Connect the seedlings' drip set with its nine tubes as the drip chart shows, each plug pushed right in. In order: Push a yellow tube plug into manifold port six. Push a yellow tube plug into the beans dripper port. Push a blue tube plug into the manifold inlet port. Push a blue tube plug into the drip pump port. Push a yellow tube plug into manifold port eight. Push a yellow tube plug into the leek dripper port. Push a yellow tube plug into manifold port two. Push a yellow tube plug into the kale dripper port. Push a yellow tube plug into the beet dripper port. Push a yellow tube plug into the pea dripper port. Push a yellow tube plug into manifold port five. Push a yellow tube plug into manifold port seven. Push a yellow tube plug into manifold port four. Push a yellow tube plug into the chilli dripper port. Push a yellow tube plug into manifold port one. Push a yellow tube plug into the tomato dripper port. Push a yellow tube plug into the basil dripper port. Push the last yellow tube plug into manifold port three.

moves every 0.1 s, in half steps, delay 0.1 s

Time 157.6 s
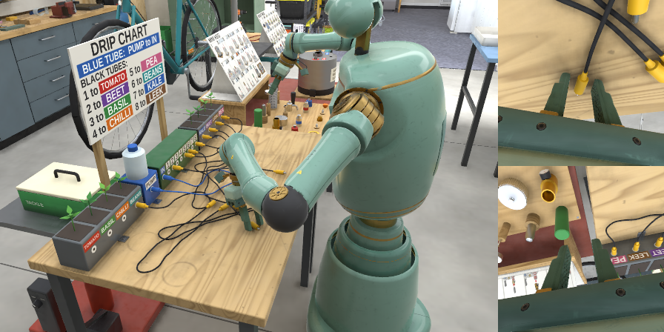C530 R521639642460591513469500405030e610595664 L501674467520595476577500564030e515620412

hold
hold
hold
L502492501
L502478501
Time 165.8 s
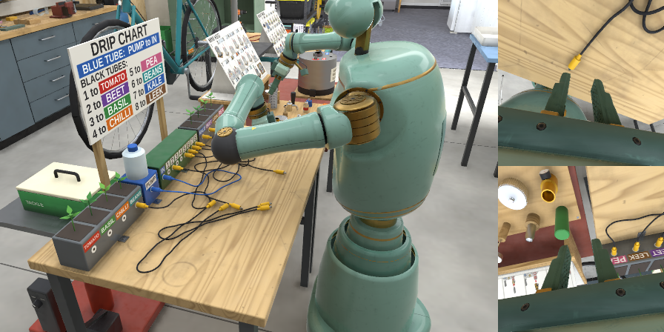C530 R521639642460591513469500405030e610595664 L517655541531595497511500599030e486614473

L531528487500540500500
L514534493500518500500e510534508
L505526498
L503516499
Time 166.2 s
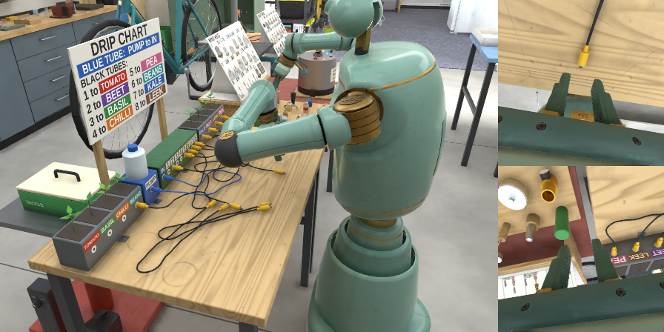C530 R521639642460591513469500405030e610595664 L523661538529595489537500593030e487619477

hold
L500500500
hold
hold
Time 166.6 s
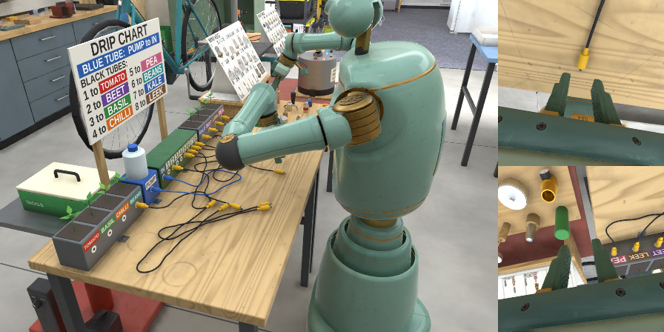C530 R521639642460591513469500405030e610595664 L523662538529595489536500593030e487621476

L500504500
L500510500
L497526501
L497540501
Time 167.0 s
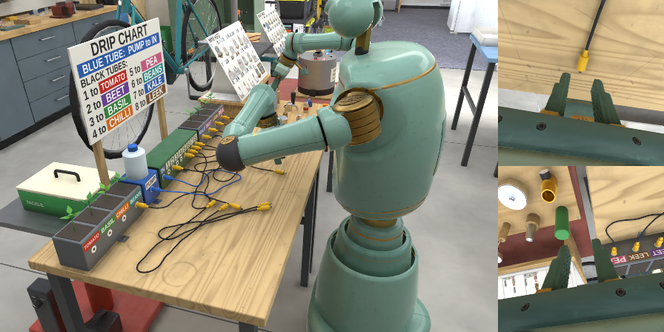C530 R521639642460591513469500405030e610595664 L523664539529595489536500593030e488622476

L500544500
L500542500
L501530498
L501516498
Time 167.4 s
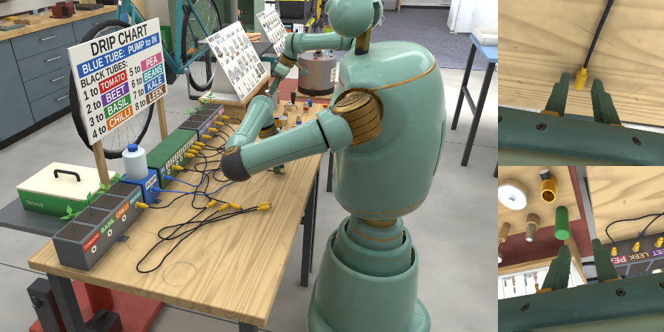C530 R521639642460591513469500405030e610595664 L522673539529595489536500593030e490629476

L500506500
L500500500500500500470
hold
hold
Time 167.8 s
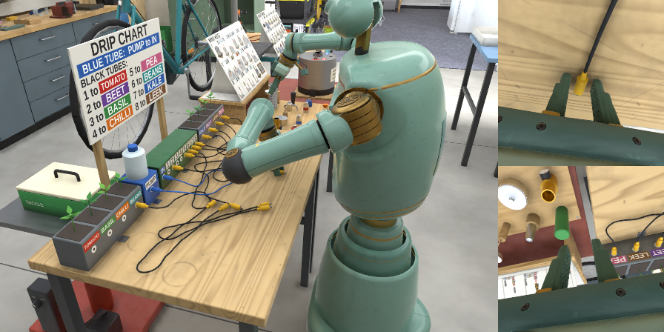C530 R521639642460591513469500405030e610595664 L522675539529595489536500593014e491630475

hold
hold
L502490501
L500474500
L496446498500494500500e486462503
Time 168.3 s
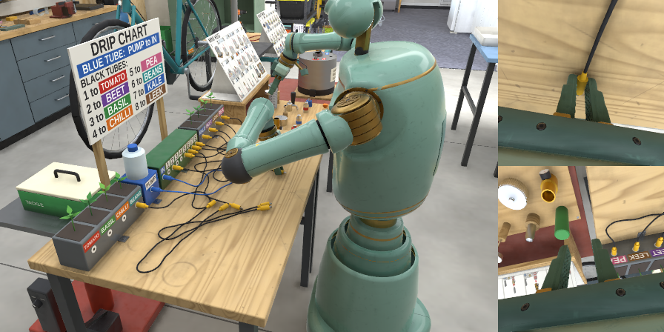C530 R521639642460591513469500405030e610595664 L522674539529595489536500593013e491630475

L490422498498486499500e479444498
L473418502498464499500
L453430504500438500500
L438456505501420498500
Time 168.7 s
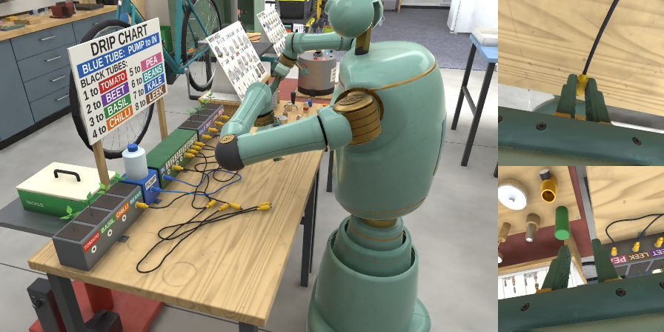C530 R521639642460591513469500405030e610595664 L519659539530595493523500597013e487619474

L431482506501412498500
L428494507501408498500
L428498507500408500500e506500455
L429498505500408500500
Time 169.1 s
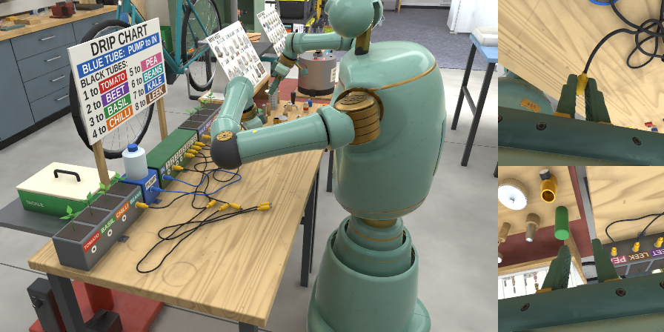C530 R521639642460591513470500405030e610595664 L504653541529595513458500591013e486613463

L429500505500406500500
L426500507502406501500
L426498507502408501500
L427498505500408500500
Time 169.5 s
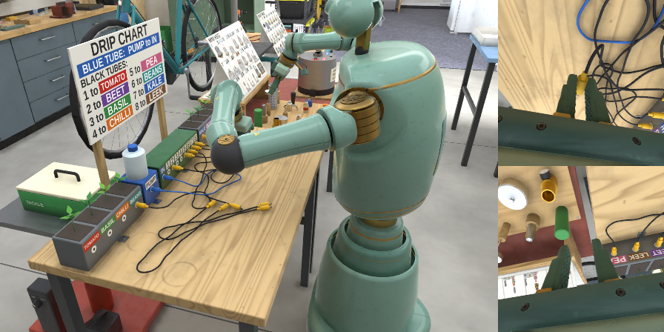C530 R521639642460591513469500405030e610595664 L488653542513595529409501541013e487612456

L429498505500408500500
L429498505499406502500
L429500505499406502500
L428500507500408500500e492484531
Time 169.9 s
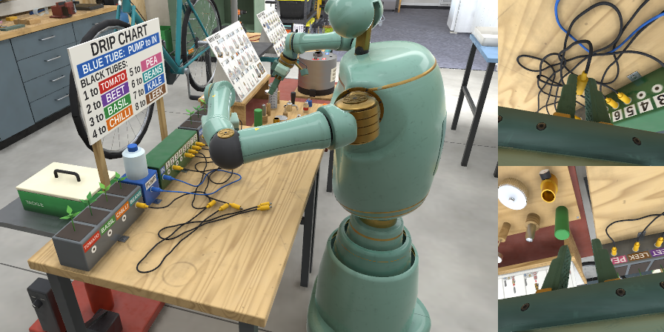C530 R521639642460591513469500405030e610595664 L472653543491595530404500470013e486607456

L428500507500408500500
L432510507499414502500
L439522505499426502500
L455540505499450502500
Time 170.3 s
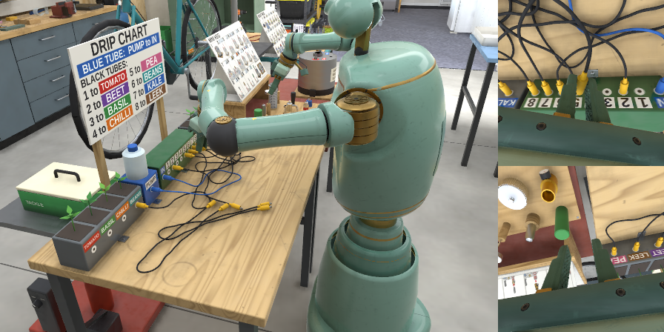C530 R521639642460591513469500405030e610595664 L455654544474595517445500416013e484603465

L470550505499472502500
L486542503
L497526503500498500500
L500510500
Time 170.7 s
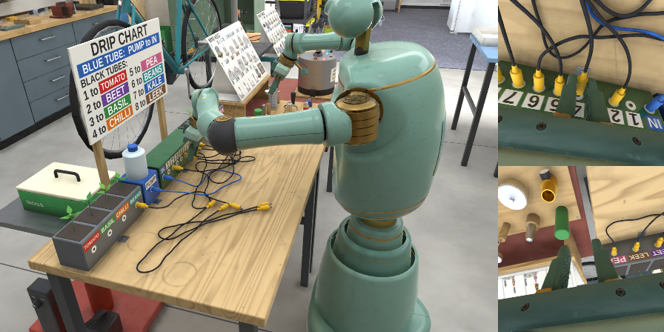C530 R521639642460591513469500405030e610595664 L448663545470595510469500405013e484607471

hold
hold
L500500500
L498500499
